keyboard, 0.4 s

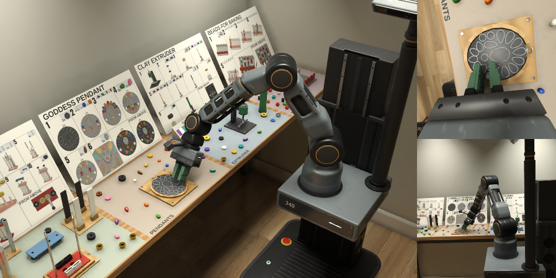R -102 1055 1341, -34 82 -46, -80 0 60, 14. Base. Camera 1879, 0 56 83, 100 0 0

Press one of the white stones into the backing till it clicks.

> a1 f1 s2 i17 l13 x14
